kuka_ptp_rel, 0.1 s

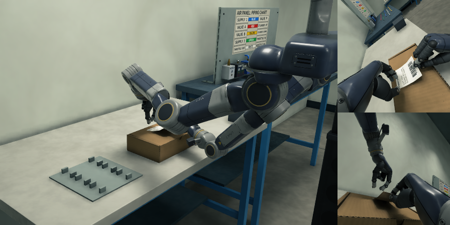R joints -81 73 137 76 105 -61 -167, 547 12 108, 92 -1 -39, 37 -30 88, 0, tips 15 43 123, 17 51 125, 6 45 63, -10 43 56, -22 42 50. L joints 7 68 -37 42 67 -85 -61, 626 41 124, -1 1 -100, -16 99 1, 21, tips 15 -29 124, 24 -65 125, 6 -65 125, -10 -40 66, -21 -39 59. Torso joints 542. Base. Camera -277 1097 610, 58 -75 -31, -78 -62 4

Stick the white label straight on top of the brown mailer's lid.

R: PTP_REL {A1 -0.09, A2 0.05, A3 0.52, A4 0.03, A5 -0.03, A6 0.57, A7 0.51}
R: GRIP(0.6)
L: PTP_REL {A1 -1.26, A2 -0.27, A3 -0.05, A4 -1.45, A5 -0.23, A6 1.45, A7 -0.41}
L: GRIP(21.2)
